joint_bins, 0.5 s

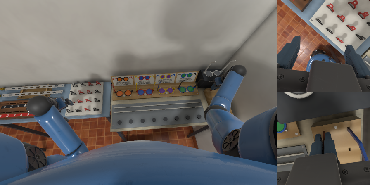R joints 41 30 64 5 -89 -42, 513 -568 85, 14 0 -99, 1 -100 0, 8. L joints 33 -8 137 0 -106 -1, 369 399 211, 32 20 -93, 53 -85 0, 94. Torso joints 755. Base. Camera 95 -4 856, 47 -3 -88, -6 -100 0

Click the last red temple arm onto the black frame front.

128 128 155 128 101 130 0 128 128 128 128 128 128 255 128 128 128 128
